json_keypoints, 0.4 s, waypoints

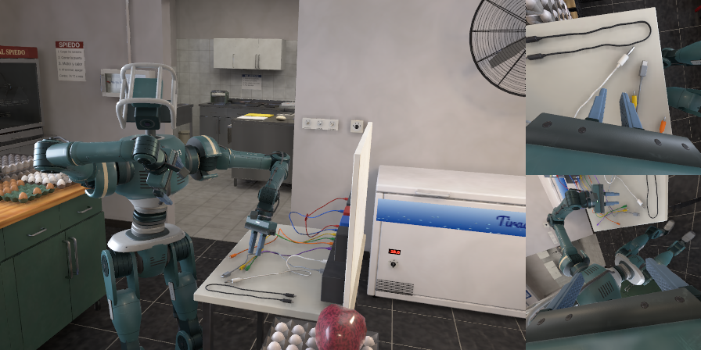R 418 -114 412, -48 61 -62, 35 -52 -78, 110. L 380 226 95, 7 -33 -94, -98 -22 0, 24. Base. Camera 1606 -738 771, -75 61 -24, 63 78 2
{"right": {"points": [476.2, -187.7, 486.8, 395.3, -80.5, 462.7, 440.9, -147.6, 361.2]}, "left": {"points": [371.5, 265.5, 207.4, 358.7, 221.0, 94.5, 402.0, 230.7, 94.5]}, "base": [0.0, 0.0, 0.000]}

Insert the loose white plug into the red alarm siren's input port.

{"right": {"points": [476.6, -188.0, 486.6, 395.6, -80.7, 462.6, 441.2, -147.8, 361.0]}, "left": {"points": [398.6, 191.3, 173.6, 366.2, 157.9, 60.8, 409.2, 147.0, 60.4]}}
